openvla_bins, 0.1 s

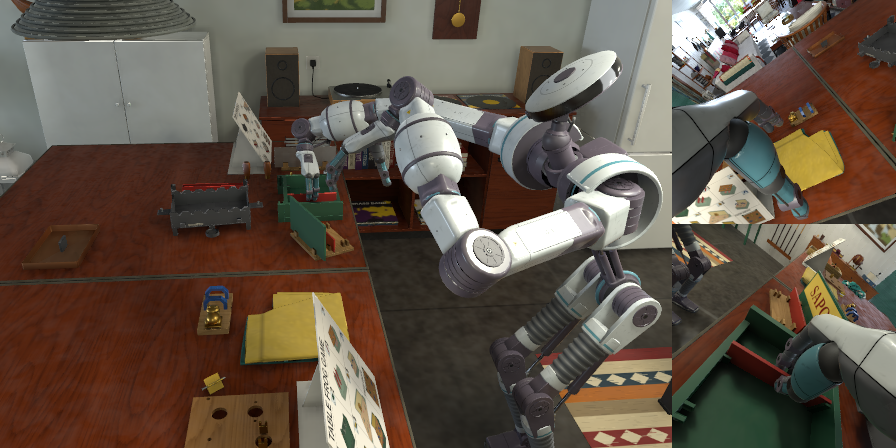R -96 -112 2216, -3 90 43, 11 43 -90, 1, tips 22 48 153, 34 69 154, 9 69 155. L 61 -110 1478, -1 89 46, 99 -5 13, 119, tips 22 14 152, 30 -130 154, 6 -130 154. Base. Camera 1069, 1 -88 -47

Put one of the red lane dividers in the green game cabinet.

128 128 128 128 128 128 6 128 128 128 128 128 128 128 128 128 128 128 128 128 128 128 255 128 128 128 128 128 128 128 128 128 128 128 128
